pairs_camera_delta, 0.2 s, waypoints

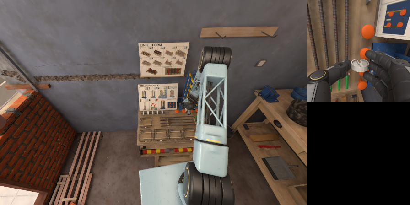R 331 73 1229, 0 48 88, -5 -88 48, 39, tips 0 -29 175, 30 24 177, 0 33 179, -30 24 177. Base. Camera 1078, 0 -68 -74

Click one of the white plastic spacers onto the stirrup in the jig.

position x=+54 y=-7 z=+6 rotation rx=+2.1 ry=-0.3 rz=+0.2 grip=-15 thumb thumb_x=+0 thumb_y=+6 thumb_z=-2 index index_x=+0 index_y=+0 index_z=+0 middle middle_x=+0 middle_y=-10 middle_z=-2 ring ring_x=+0 ring_y=+0 ring_z=+0 | base forward=+0 left=+0 turn_left=+0.0
